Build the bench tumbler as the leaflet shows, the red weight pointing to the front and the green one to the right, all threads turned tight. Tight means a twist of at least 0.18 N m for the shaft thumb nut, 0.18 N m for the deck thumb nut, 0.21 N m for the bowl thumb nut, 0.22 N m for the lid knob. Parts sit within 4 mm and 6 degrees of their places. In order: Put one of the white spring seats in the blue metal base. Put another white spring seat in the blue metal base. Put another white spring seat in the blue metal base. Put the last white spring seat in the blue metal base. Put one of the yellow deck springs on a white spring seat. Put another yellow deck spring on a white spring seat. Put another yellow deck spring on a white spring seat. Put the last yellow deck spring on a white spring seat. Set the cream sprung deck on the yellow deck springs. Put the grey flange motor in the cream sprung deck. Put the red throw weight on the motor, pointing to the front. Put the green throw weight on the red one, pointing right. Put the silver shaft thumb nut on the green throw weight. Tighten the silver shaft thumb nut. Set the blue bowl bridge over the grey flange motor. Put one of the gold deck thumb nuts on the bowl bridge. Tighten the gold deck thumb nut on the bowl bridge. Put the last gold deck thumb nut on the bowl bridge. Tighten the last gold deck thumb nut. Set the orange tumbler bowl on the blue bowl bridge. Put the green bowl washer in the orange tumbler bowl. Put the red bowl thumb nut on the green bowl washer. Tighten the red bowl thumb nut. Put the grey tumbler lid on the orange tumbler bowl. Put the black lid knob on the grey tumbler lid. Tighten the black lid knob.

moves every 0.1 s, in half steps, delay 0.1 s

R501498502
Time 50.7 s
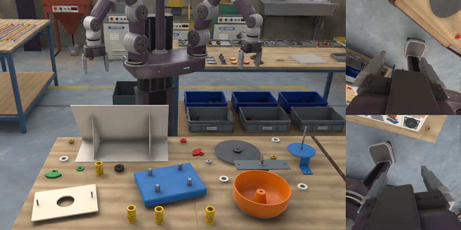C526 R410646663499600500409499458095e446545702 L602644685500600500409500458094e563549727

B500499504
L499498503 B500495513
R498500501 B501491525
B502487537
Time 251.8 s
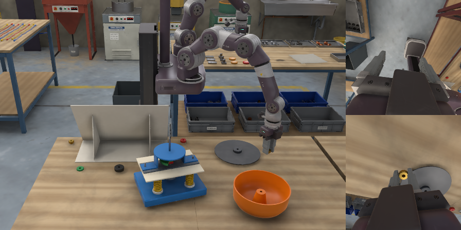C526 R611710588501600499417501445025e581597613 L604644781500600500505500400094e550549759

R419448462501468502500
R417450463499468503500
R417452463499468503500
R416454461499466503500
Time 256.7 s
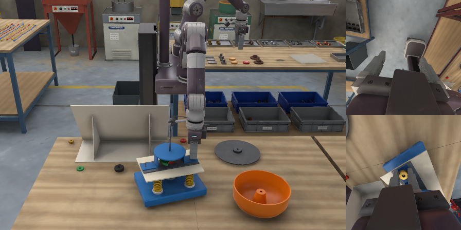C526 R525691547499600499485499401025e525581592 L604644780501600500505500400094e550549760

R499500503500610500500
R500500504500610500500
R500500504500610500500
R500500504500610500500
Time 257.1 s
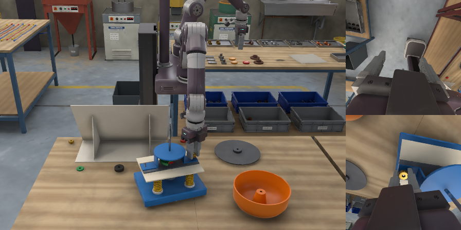C526 R524691547499600499416498446025e525581592 L604644780501600500505500400094e550549760

R500500504500610500500
R500500504500610500500
R500500504500610500500
R500500504500610500500
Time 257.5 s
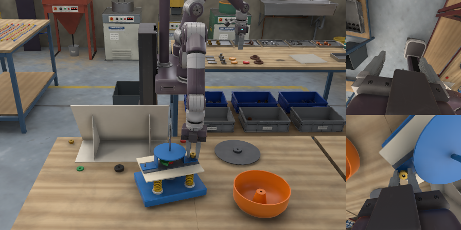C526 R524691547499600500404499527025e525581592 L604644780501600500505500400094e550549760

R500500504500610500500
R502500503500612500500
R502500503500610500500
R502500503500610500500
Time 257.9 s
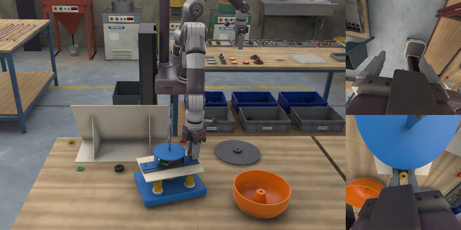C526 R524691547499600500457500590025e525581592 L604644780501600500505500400094e550549760

R502500503500610500500
R502500503500610500500
R502500503500610500500
R502500503500612500500
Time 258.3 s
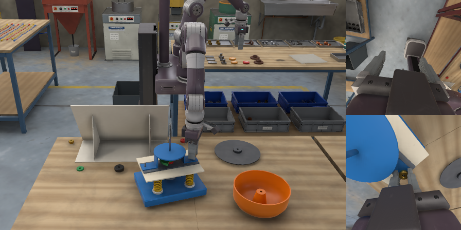C526 R524691547500600500539501592025e525581592 L604644780501600500505500400094e550549760

R502500503500612500500
R502500503500602500500
R501500502500562500500
R501500502500522500500
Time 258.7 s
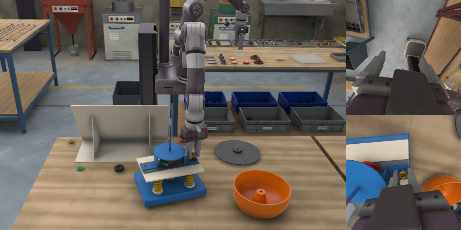C526 R524691547500600499594500534025e525581592 L604644780501600500505500400094e550549760

hold
hold
R501500502500500500510
R501500502500500500508
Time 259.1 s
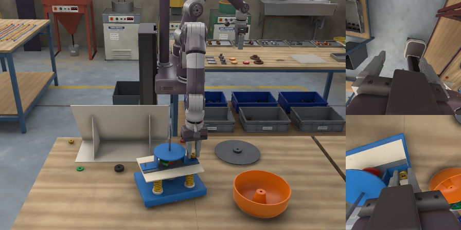C526 R524691547500600499597500524025e525581592 L604644780501600500505500400094e550549760

R501500502
hold
R499498503500490500500
R499496503500452500500
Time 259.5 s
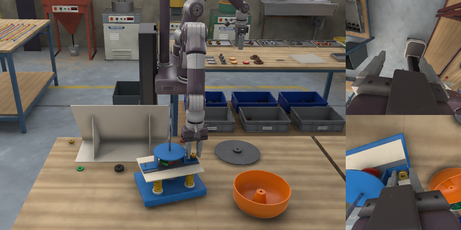C526 R525691547500600499597500524033e525581592 L604644780501600500505500400094e550549760

R498496501500412500500
R498496501500394500500
R499498503500390500500
R499498503500390500500
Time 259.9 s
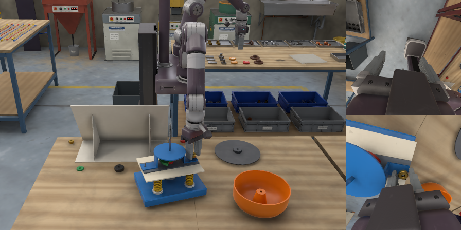C526 R525691547499600500569501573033e525581592 L604644780501600500505500400094e550549760

R499498503500390500500
R498498501502390499500
R498498501502390499500
R499498503500390500500
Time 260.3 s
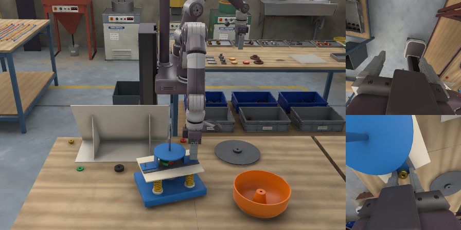C526 R525691547499600500490500600033e525581592 L604644780501600500505500400094e550549760

R499498503499390498500
R499498503500390500500
R498498501500390500500
R500498500500390500500
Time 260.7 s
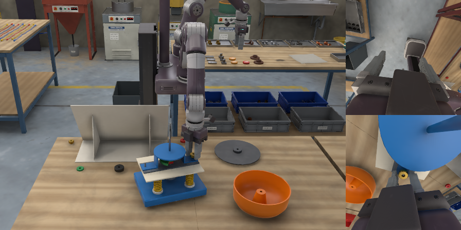C526 R524691547499600500419499559033e525581592 L604644780501600500505500400094e550549760

R499498503500390500500
R499498503500390500500
R498498501500390500500
R498498501500390500500
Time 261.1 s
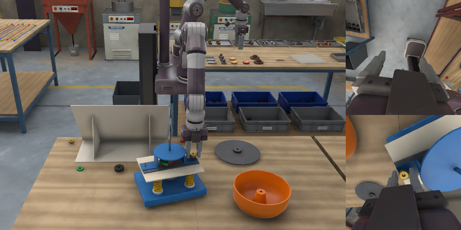C526 R525691547499600499403499478033e525581592 L604644780501600500505500400094e550549760

R499498503500390500500
R499498503500390500500
R499498503500390500500
R498498501500392500500
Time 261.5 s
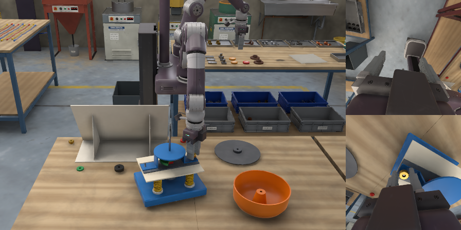C526 R524691547499600499453499412033e525581592 L604644780501600500505500400094e550549760

R500498500500400500468
R501498502500438500500
R499498503500478500500
hold
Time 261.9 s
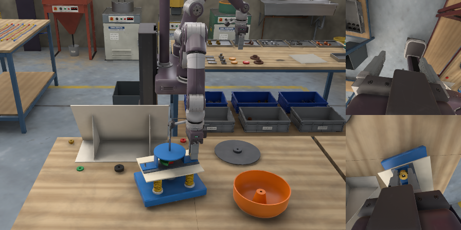C526 R525691547499600499519500402025e525581592 L604644780501600500505500400094e550549760

hold
hold
R499498503500548500500
R499498503500594500500
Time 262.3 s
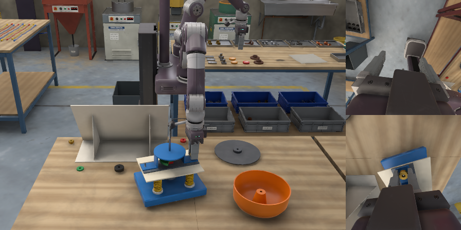C526 R525691547499600499516499401025e525581592 L604644780501600500505500400094e550549760

R499498503500610500500
R499498503500610500500
R499498503500610500500
R500498504500610500500
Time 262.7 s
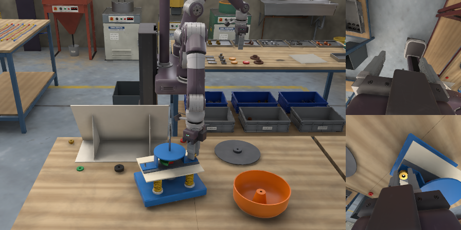C526 R524691547499600499437499422025e525581592 L604644780501600500505500400094e550549760

R500498504500610500500
R500498504500610500500
R500498504500612500500
R500498504501610502500
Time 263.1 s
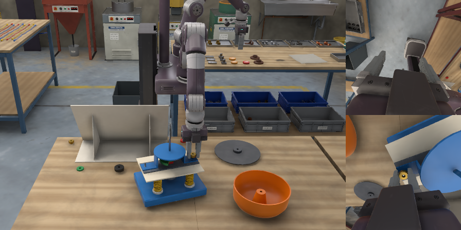C526 R524691547500600499400500496025e525581592 L604644780501600500505500400094e550549760

R500498504501610502500
R500498504500610500500
R500498504500612500500
R502498503500612500500
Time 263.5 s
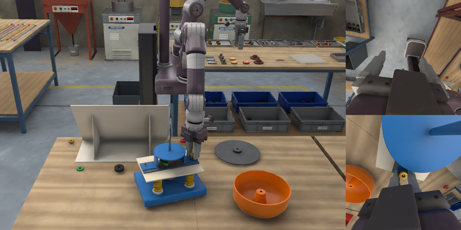C526 R524691547499600500431500573025e525581592 L604644780501600500505500400094e550549760

R502498503500610500500
R502498503500610500500
R502498503500610500500
R502498503500610500500
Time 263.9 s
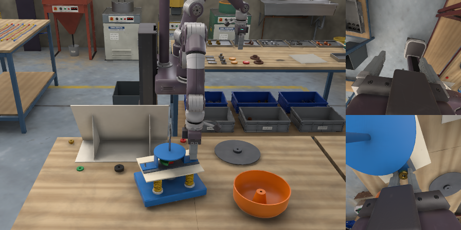C526 R524691547499600500509500600025e525581592 L604644780501600500505500400094e550549760

R502498503500610500500
R502498503500610500500
R501498502500610500500
R501498502500602500510
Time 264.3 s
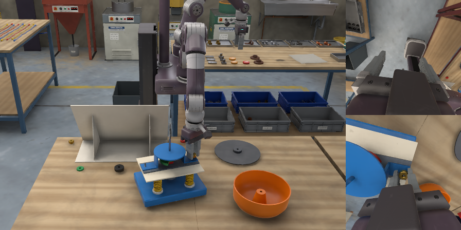C526 R524691547500600500581500559025e525581592 L604644780501600500505500400094e550549760

R501498502500564500507
hold
hold
R499498503500500500500
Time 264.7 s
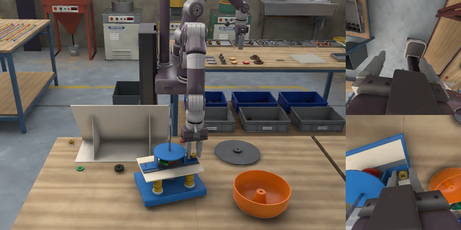C526 R525691547500600500597500523032e525581592 L604644780501600500505500400094e550549760

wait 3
R498498501500452500500
R498498501500406500500
R499498503499392498500
R499498503499390498500
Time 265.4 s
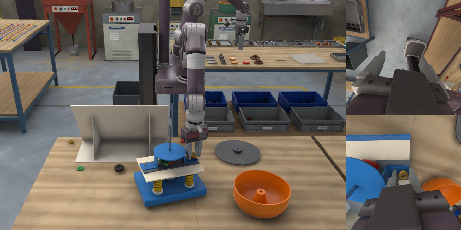C526 R525691547500600500583500556032e525581592 L604644780501600500505500400094e550549760

R498496501500388500500
R500496500500390500500
R501498502500390500500
R499500503500390500500
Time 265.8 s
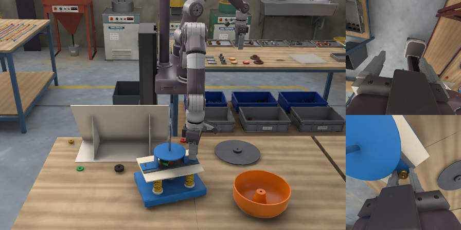C526 R525691547500600500512500599032e525581592 L604644780501600500505500400094e550549760

R499498503500390500500
R499498503500390500500
R499498503500390500500
R498498501500390500500
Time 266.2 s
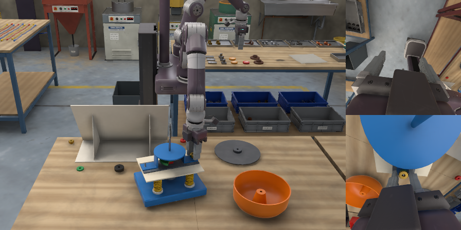C526 R525691547499600500433500575032e525581592 L604644780501600500505500400094e550549760

R498498501502390499500
R498498501502390499500
R499498503500390500500
R499498503500390500500
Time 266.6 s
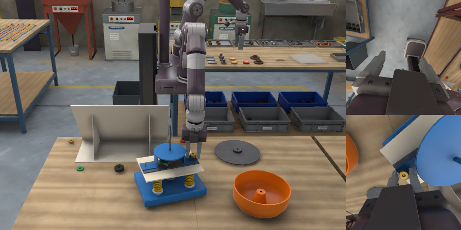C526 R525691547499600500400499499032e525581592 L604644780501600500505500400094e550549760

R499498503500390500500
R498498501500390500500
R498498501500390500500
R499498503499390498500
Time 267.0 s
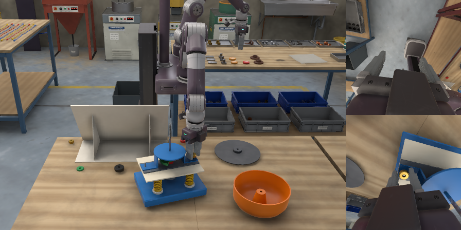C526 R525691547499600500435499424032e525581592 L604644780501600500505500400094e550549760

R499498503499390498500
R499498503500398500468
R500498500500436500500
hold
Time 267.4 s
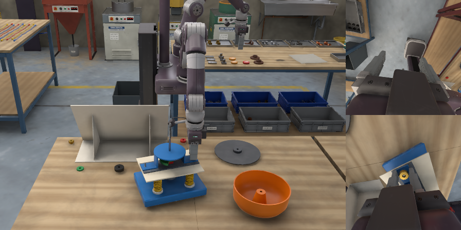C526 R525691547500600499512499401025e525581592 L604644780501600500505500400094e550549760

hold
hold
hold
R499498503500548500500
R499498503498594501500
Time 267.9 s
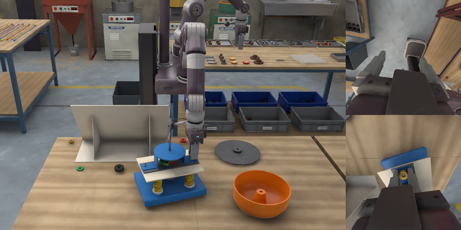C526 R525691547500600499521500402025e525581592 L604644780501600500505500400094e550549760

R499498503500608500500
R499498503500610500500
R499498503500610500500
R499498503500610500500
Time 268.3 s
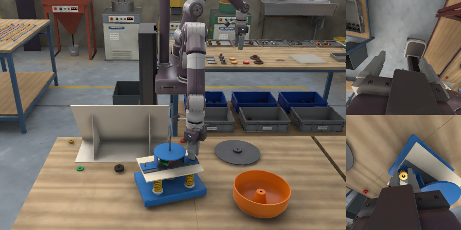C526 R524691547499600499446499416025e525581592 L604644780501600500505500400094e550549760

R499498503500610500500
R499498503500610500500
R499498503500610500500
R501498502500610500500
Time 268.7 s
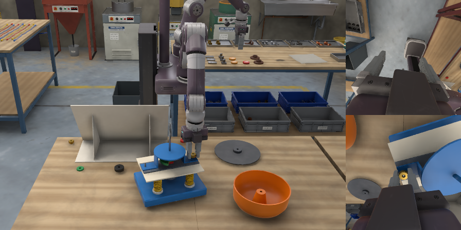C526 R524691547499600500401499485025e525581592 L604644780501600500505500400094e550549760

R502498503500612500500
R502498503500612500500
R502498503500610500500
R502498503500610500500
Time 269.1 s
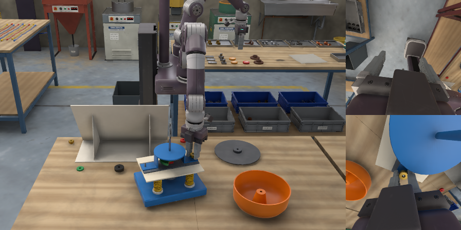C526 R524691547499600500424500565025e525581592 L604644780501600500505500400094e550549760

R502498503500610500500
R501498502500610500500
R501498502500610500500
R501498502500610500500
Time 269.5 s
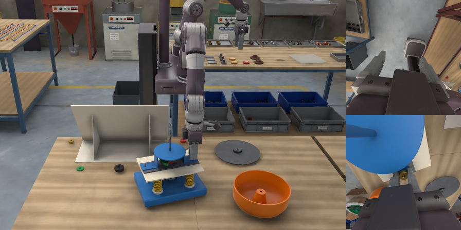C526 R524691547500600500499500600025e525581592 L604644780501600500505500400094e550549760

R503498501500610500500
R503498501500612500500
R503498501500610500500
R503498501500602500510
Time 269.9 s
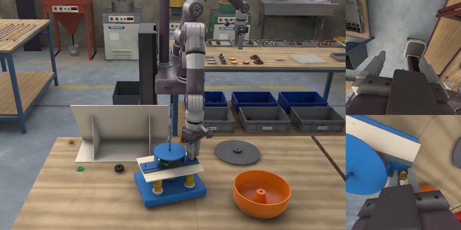C526 R524691547500600499574500567025e525581592 L604644780501600500505500400094e550549760

R503498501500564500507
R501498502500522500500
hold
hold
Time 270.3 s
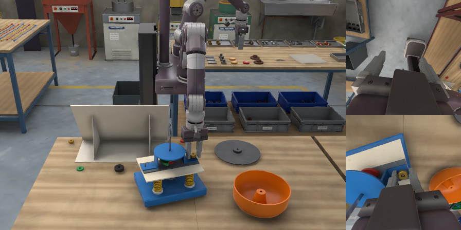C526 R525691547500600499597500523032e525581592 L604644780501600500505500400094e550549760

hold
R498496501500452500500
R498498501500406500500
R501498502500390500500
R501498502500390500500
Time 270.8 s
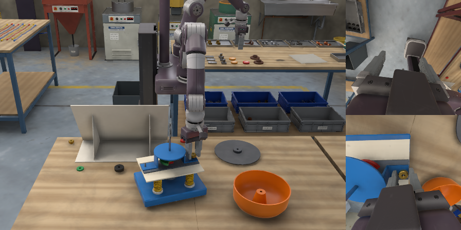C526 R525691547500600500583500556032e525581592 L604644780501600500505500400094e550549760

R499498503500390500500
R499498503500390500500
R498498501500390500500
R498498501500390500500
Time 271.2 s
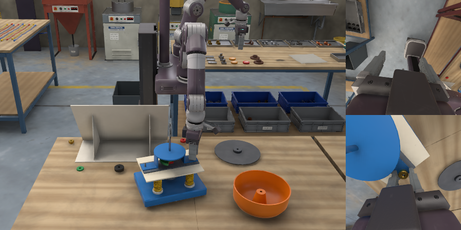C526 R525691547499600500513500599032e525581592 L604644780501600500505500400094e550549760

R499498503502390499500
R499498503502390499500
R498498501499390498500
R498498501500390500500
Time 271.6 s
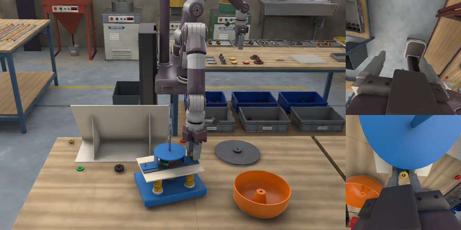C526 R525691547499600500434499575032e525581592 L604644780501600500505500400094e550549760

R499498503500390500500
R499498503500390500500
R499498503500390500500
R499498503500390500500
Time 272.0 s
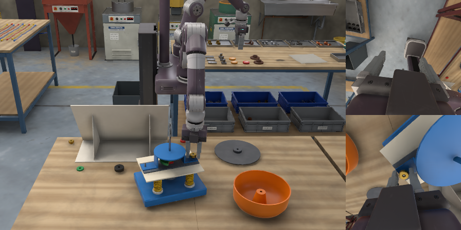C526 R525691547499600499400499500032e525581592 L604644780501600500505500400094e550549760

R498498501500390500500
R498498501500388500500
R499498503500390500500
R499498503500390500500
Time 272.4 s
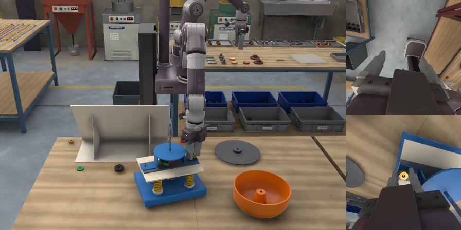C526 R524691547499600499435499424032e525581592 L604644780501600500505500400094e550549760

R500498500500390500500
R500498500500398500468
R499498503500438500500
R499498503500480500500
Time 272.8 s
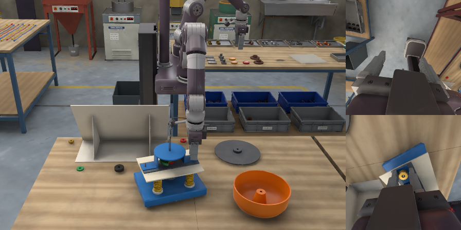C526 R525691547499600500512500401026e525581592 L604644780501600500505500400094e550549760

R499498503500496500500
hold
hold
R499498503500548500500
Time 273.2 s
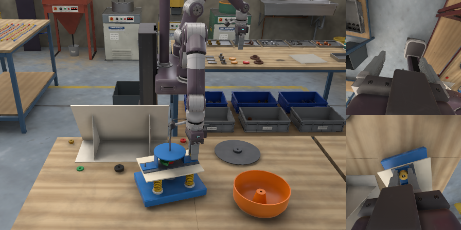C526 R525691547499600499521500402025e525581592 L604644780501600500505500400094e550549760

R499498503500596500500
R499498503500608500500
R499498503498610501500
R499498503498612501500
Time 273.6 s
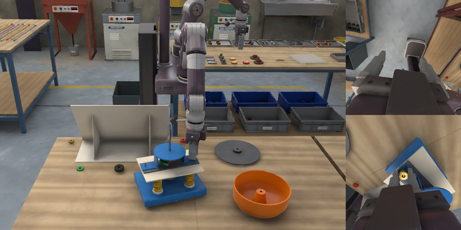C526 R525691547499600500465499406025e525581592 L604644780501600500505500400094e550549760

R499498503500610500500
R499498503500610500500
R500498504500610500500
R500498504500610500500
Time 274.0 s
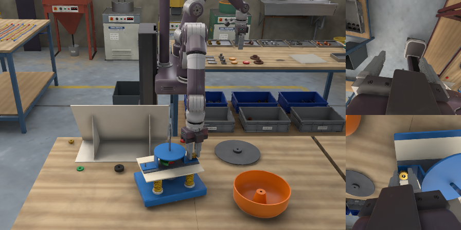C526 R524691547499600499406499465025e525581592 L604644780501600500505500400094e550549760

R500498504500610500500
R500498504500610500500
R500498504500610500500
R502498503500612500500
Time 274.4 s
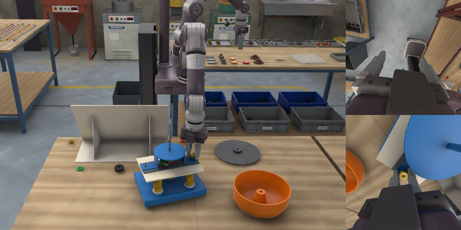C526 R524691547499600500412499547025e525581592 L604644780501600500505500400094e550549760

R502498503500612500500
R502498503500610500500
R502498503500610500500
R502498503500610500500
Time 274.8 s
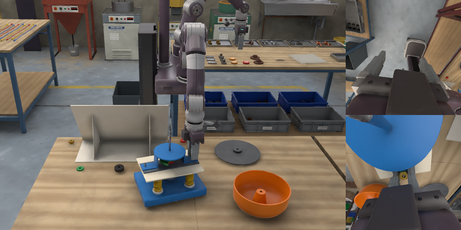C526 R524691547499600500478500597025e525581592 L604644780501600500505500400094e550549760

R502498503500610500500
R504498502500610500500
R503498501500610500500
R503498501500610500500
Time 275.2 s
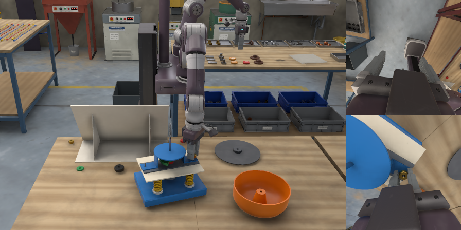C526 R524691547500600500558500581025e525581592 L604644780501600500505500400094e550549760

R503498501500604500510
R503498501500564500507
hold
hold
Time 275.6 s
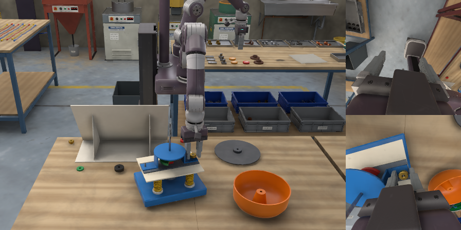C526 R525691547500600500597500525035e525581591 L604644780501600500505500400094e550549760

hold
hold
R497498502500454500500
R499498503500406500500
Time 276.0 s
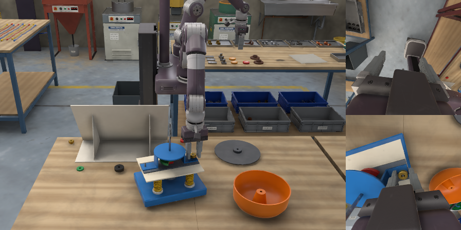C526 R525691547500600500596500529032e525581591 L604644780501600500505500400094e550549760

R499498503499390498500
R499498503499390498500
R498496501500390500500
R498496501500390500500
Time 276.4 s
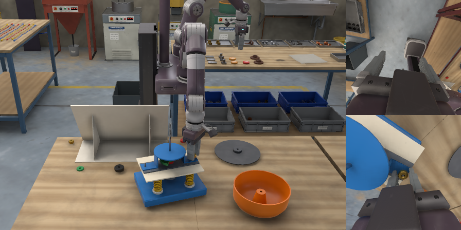C526 R525691547500600500543500590032e525581592 L604644780501600500505500400094e550549760

R499498503500390500500
R499500503500390500500
R499498503500388500500
R498498501500390500500
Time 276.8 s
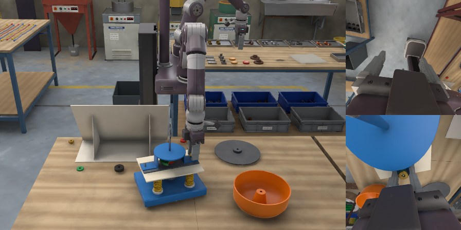C526 R525691547499600500461500592032e525581592 L604644780501600500505500400094e550549760

R498498501500390500500
R501498502500390500500
R501498502502390499500
R499498503502390499500
